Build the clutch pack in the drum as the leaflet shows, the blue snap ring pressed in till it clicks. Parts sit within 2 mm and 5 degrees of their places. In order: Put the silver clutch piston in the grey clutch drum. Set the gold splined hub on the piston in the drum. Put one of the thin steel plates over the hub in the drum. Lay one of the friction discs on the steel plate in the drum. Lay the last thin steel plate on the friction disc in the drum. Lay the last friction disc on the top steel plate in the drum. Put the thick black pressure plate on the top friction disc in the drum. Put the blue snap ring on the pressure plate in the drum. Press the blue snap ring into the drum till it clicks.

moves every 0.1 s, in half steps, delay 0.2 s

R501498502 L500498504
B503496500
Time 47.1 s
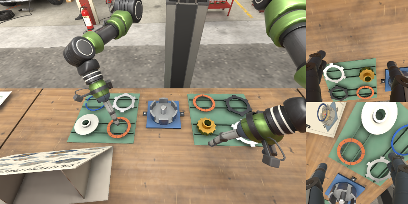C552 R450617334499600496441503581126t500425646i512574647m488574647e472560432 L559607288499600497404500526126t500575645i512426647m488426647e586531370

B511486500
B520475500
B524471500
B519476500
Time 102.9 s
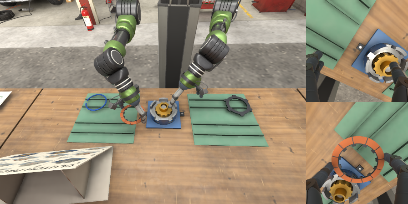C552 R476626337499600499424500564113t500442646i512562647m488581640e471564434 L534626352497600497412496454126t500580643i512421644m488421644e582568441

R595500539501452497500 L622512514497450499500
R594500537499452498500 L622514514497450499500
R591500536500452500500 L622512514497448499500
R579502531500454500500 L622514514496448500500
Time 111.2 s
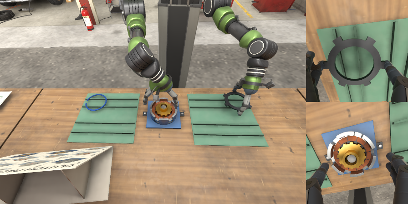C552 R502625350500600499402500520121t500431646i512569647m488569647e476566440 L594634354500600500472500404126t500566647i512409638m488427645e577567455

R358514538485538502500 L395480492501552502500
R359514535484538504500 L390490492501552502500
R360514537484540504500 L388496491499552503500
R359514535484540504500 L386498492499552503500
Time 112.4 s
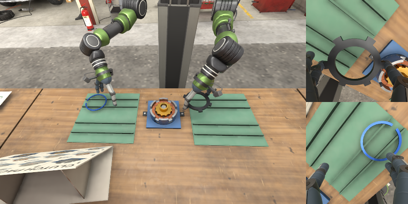C552 R436630365489597476432510573123t500429645i512570647m488569647e475568464 L543627350500600500410500457126t500566647i512409638m488427645e582568441

R449504515 L386498492501550502500
L390498492501550502500
L402502493501548502500
L416506494501546502500
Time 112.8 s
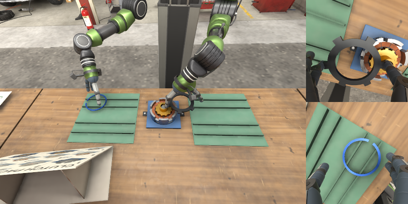C552 R421632369485595472443515581123t500429645i512570647m488569647e474568463 L524627349500600500401500484126t500566647i512409638m488427645e577568430

R501498502 L436518497501534502500
L451526498
L470522500
L487512501
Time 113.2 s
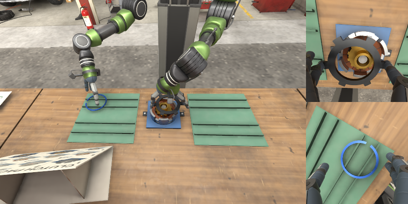C552 R419632369484595472444514581123t500429645i512570647m488569647e475568463 L510628347500600500400500510126t500566647i512409638m488427645e571566420

hold
hold
hold
R501498502
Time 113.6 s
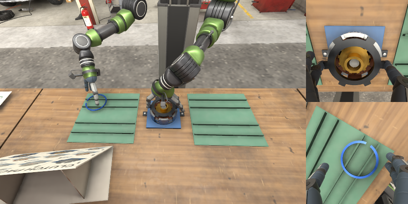C552 R419632369484595472444514581123t500429645i512570647m488569647e475568463 L506631347499600501401499513126t500566647i512409638m488427645e569565418

hold
hold
L504498503
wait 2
R500502500507502496500 L503502501498500501500
R500508496516502491500 L502506499
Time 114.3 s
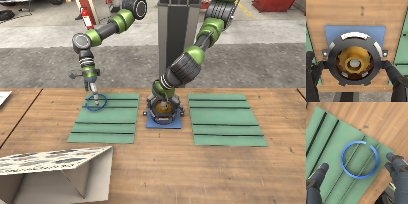C552 R419632369484595472444514581123t500429645i512570647m488569647e474568463 L506632347499600501401499513126t500566647i512409638m488427645e569565418

R497516490526502485500 L502512499
R494522490533500482500 L502514499
R494524490536500478500 L502516499
R495522491534500479500 L501518502
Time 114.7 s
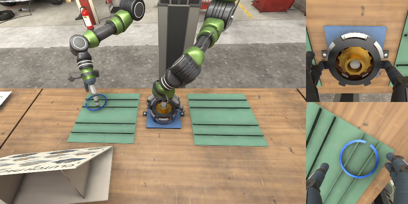C552 R419634368489597481445510583123t500429645i512570647m488569647e472568460 L506633347499600500401499513126t500566647i512409638m488427645e569565418

R497524495526500485500 L502518503
R499526498516500491500 L502516503
R500532500 L504512503
R503532501
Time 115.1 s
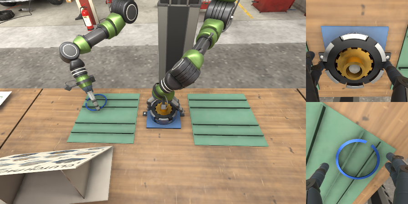C552 R418638367499600498446501584123t500429645i512570647m488569647e464567450 L506636347499600500401499513126t500566647i512409638m488427645e569565417

R503524501
hold
R501504502
hold
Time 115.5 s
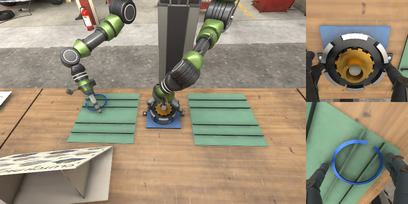C552 R418643367500600500446500584123t500429645i512570647m488569647e461566447 L506638347499600500401499513126t500566647i512409638m488427645e568565417

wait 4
R503498501
hold
hold
Rt500509500i500492500m500492500 Lt500491502i500497498m500515504
Rt500513500i500488500m500489500 Lt500499500i500499500m500500501
Ri500489500m500490500 L501498502t500501500i500499499m500499500
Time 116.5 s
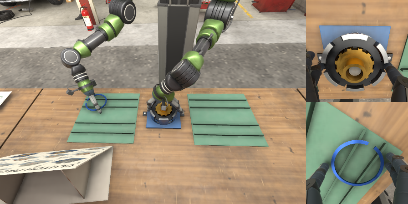C552 R418644367500600500446500584123t500429645i512570647m488569647e461566447 L506638347499600500401499513126t500566647i512409638m488427645e568565417

Rt500503501i500499500m500499500 Lt500503500i500498498m500498500
Rt500506502i500498501m500496501 Lt500504501i500497497m500497500
R503496501t500511503i500494502m500492502 Lt500513496i500495495m500492496
Rt500510502m500491502 Lt500514495i500498498m500492496
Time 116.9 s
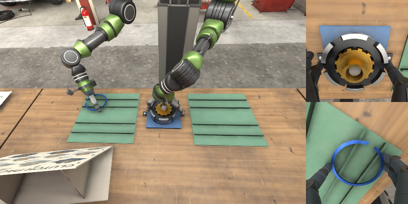C552 R418644367500600500446500584106t500438645i512560647m488562647e461566447 L506638347499600500401499513126t500568646i512408637m488424645e568565417

Rt500511501i500491501m500489502 Lt500511495i500503501m500495497
Lt500505497i500507504m500499499
Lt500502498i500509506
Ri500492501m500489501 Li500509506
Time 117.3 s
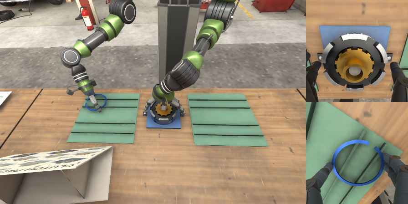C552 R419643367500600500446500584104t500440646i512560647m488562647e461566447 L506637347499600500401499513126t500580643i512405633m488417642e568565417

hold
Li500504503
hold
hold
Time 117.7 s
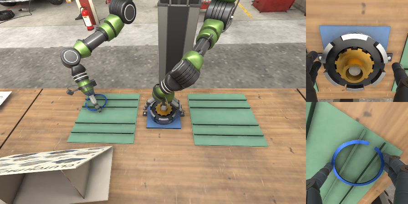C552 R419643367500600500446500584103t500440646i512560647m488561647e461566447 L506638347499600500401499513126t500584640i512415640m488417641e568565417

Rt500509502i500501501
Ri500509498
hold
Rt500509501i500509498
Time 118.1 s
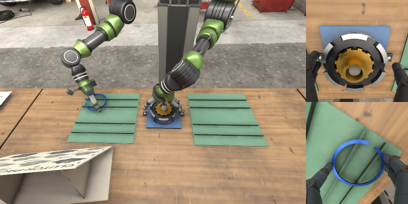C552 R419643367500600500446500584104t500440646i512561647m488561647e461566447 L506638347499600500401499513126t500584640i512417641m488417641e568565417

Ri500508497m500488502
Ri500508497
Ri500508497m500487502
Rt500507501i500508497
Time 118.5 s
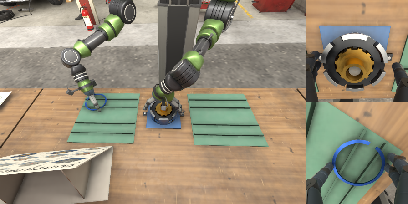C552 R419643367500600500446500584109t500441646i512572645m488563646e461566447 L506638347499600500401499513126t500584640i512417641m488417641e568565417

Ri500508496
hold
hold
hold
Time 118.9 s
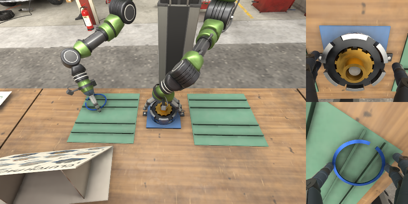C552 R419643367500600500446500584113t500441646i512581641m488563646e461566447 L506638347499600500401499513126t500584640i512417641m488417641e568565417

R507480501 L501474502
R517458497 L505448502
R540432494 L523422503497498502500
R565416489 L549414505494498501500
R593420482 L585432508489494501500
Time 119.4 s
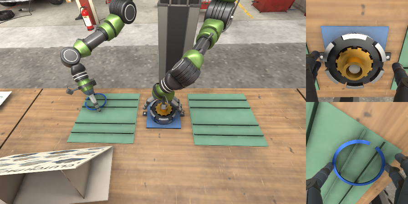C552 R419641366500600500446500584114t500441646i512583639m488563646e462566448 L506635347499600500401499513126t500584640i512417641m488417641e569565418

R615434477 L618458510484494500500
R631458473 L639480512479492500500
R639476471 L649492513479490500500
R644490470 L649494513479490500500
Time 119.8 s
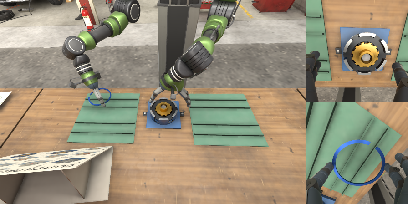C552 R431629364500600500446500584114t500441646i512583639m488563646e467567452 L516624347498600495401499511126t500584640i512417641m488417641e575567425

R644496470 L649496513479490500500
R643498469 L648496511478490498500
R643500469 L648498511478490498500
R644500470 L646498512478490498500
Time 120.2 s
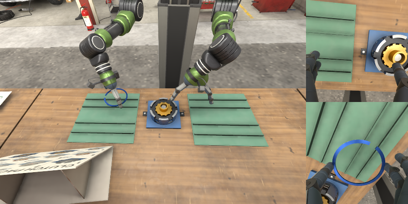C552 R453627359499600500446499584114t500441646i512583639m488563646e471568456 L540622349498599484400499506126t500584640i512417641m488417641e582568440

R644500470 L639498512478492498500
R644498470 L618496510481492499500
R641498470496500497500 L592498509486494499500
R637502470 L556498506
